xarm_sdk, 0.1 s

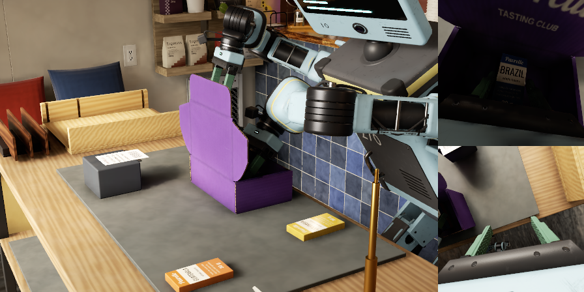R 421 -349 187, 31 0 -95, -1 -100 0, 82. L 488 -48 57, 66 8 -74, 13 -99 0, 66. Base. Camera 1011 1238 580, -33 -89 -31, -93 35 -2
right.set_servo_cartesian([421.1, -349.4, 187.0, 179.9, -17.9, -0.2])
right.set_gripper_position(635)
left.set_servo_cartesian([488.2, -47.8, 56.6, 179.7, -42.0, 7.6])
left.set_gripper_position(507)
base.move(0.0, 0.0, 0.0)

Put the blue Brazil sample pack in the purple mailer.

right.set_servo_cartesian([421.1, -349.3, 187.2, 179.9, -17.9, -0.2])
left.set_servo_cartesian([488.1, -47.8, 56.4, 179.7, -41.9, 7.5])
left.set_gripper_position(653)
base.move(0.1, -0.1, 0.0)
